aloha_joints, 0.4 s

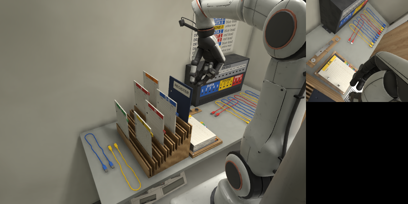R joints 16 -3 98 -42 104 35, 472 -117 359, -12 47 -88, 5 -88 -47, 13, tips 21 49 177, 33 83 178, 9 84 178, -14 57 94, -31 56 84. Torso joints 503. Base. Camera -100 373 705, 76 -37 -53, -44 -90 -1
[0.287, -0.056, 1.710, -0.741, 1.821, 0.616, 0.09, 0.021, 0.049, 0.177, 0.033, 0.083, 0.178, 0.009, 0.084, 0.178, -0.014, 0.057, 0.094, -0.031, 0.056, 0.084, 0.503, 0.000, 0.000, 0.000]

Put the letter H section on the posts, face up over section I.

[-0.114, -0.180, 1.747, -1.113, 2.008, 0.897, 0.09, 0.021, 0.049, 0.177, 0.033, 0.083, 0.178, 0.009, 0.084, 0.178, -0.014, 0.057, 0.093, -0.030, 0.056, 0.084, 0.503, 0.000, 0.000, 0.000]
